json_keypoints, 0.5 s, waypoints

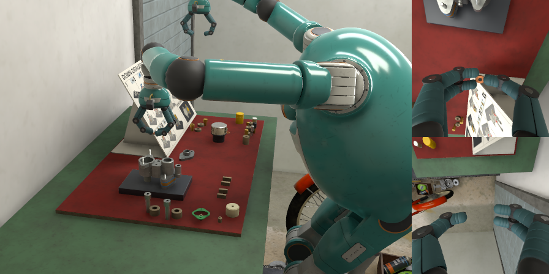R 540 -526 297, 1 0 -100, 100 1 1, 42, tips 0 -30 129, 12 29 130, -12 29 130. L 546 78 111, 2 0 -100, 100 7 2, 8, tips 0 14 129, 12 -10 130, -12 -13 131. Base. Camera 188 1229 610, 16 -91 -39, -98 -18 2
{"right": {"points": [539.2, -526.3, 417.1, 508.8, -526.7, 296.9, 571.3, -526.2, 297.4], "thumb": [0.0, -30.4, 129.0], "index": [11.5, 29.0, 130.3], "middle": [-11.5, 29.4, 130.4]}, "left": {"points": [543.7, 78.5, 231.1, 559.5, 79.0, 111.3, 531.6, 77.0, 110.9], "thumb": [0.0, 13.6, 129.3], "index": [11.5, -10.0, 130.0], "middle": [-11.5, -12.9, 130.8]}, "base": [0.0, 0.0, 0.000]}

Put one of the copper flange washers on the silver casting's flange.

{"right": {"points": [539.0, -525.7, 417.4, 508.9, -526.3, 297.2, 570.9, -525.7, 297.6], "thumb": [0.0, -30.0, 129.0], "index": [11.5, 28.9, 130.4], "middle": [-11.5, 29.1, 130.3]}, "left": {"points": [467.3, 248.8, 233.3, 486.1, 240.1, 114.4, 461.7, 238.3, 113.2], "thumb": [0.0, 11.5, 128.4], "index": [11.5, -9.9, 130.1], "middle": [-11.5, -9.8, 129.6]}, "base": [0.1, 0.1, 0.000]}
